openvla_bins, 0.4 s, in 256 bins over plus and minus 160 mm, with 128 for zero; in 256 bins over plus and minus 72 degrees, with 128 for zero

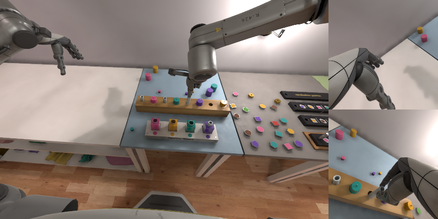R 119 -79 590, 0 64 77, 27 -74 61, 4, tips 16 35 134, 17 63 136, 7 48 74, -11 44 66. L -396 -197 557, 0 64 77, -7 77 -64, 104, tips 9 10 133, 25 -112 135, 6 -113 135, -11 -113 131. Base. Camera 538, 0 -64 -77

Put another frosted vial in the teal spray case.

127 161 69 128 128 128 0 128 128 128 128 128 128 128 128 125 128 129 125 128 128 128 128 128 128 255 128 128 128 128 128 128 128 128 128 128 128 128 128 128 128
